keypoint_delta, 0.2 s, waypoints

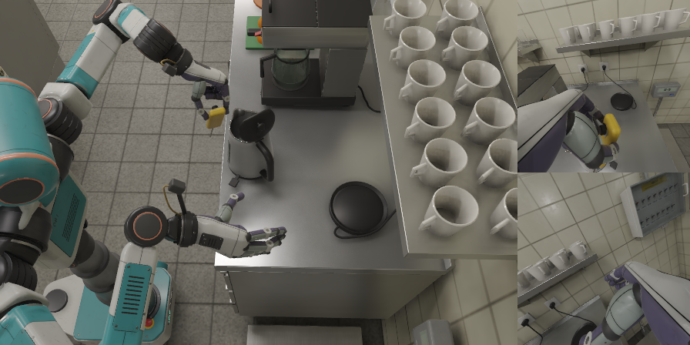R -10 752 343, 62 45 64, 72 -1 -69, 93, tips 15 -10 122, 21 103 119, 4 105 123, -13 105 119, -28 101 98. L -114 816 652, 12 88 -46, -94 -6 -34, 19, tips 16 -17 122, 15 -68 123, 6 -33 75, -8 -29 68, -17 -31 61. Camera 1215, -1 86 50, 100 2 0

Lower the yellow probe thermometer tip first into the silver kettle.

R500500500 L504495515500498501474495483t501493499i501506499m500500500r500500499l501500501
